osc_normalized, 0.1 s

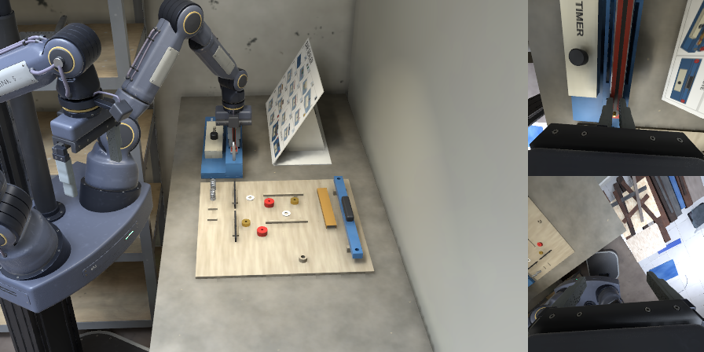R 380 -230 520, 0 0 -100, 0 -100 0, 110. L 192 591 83, 0 0 -100, 88 48 0, 10. Base. Camera 1055 -919 1138, -37 74 -56, 89 45 0

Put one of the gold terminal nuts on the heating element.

[0.000, 0.000, 0.000, 0.000, 0.000, 0.000, -1.00, 0.000, 0.000, 0.000, 0.000, 0.000, 0.000, 0.64, 0.000, 0.000, 0.000]
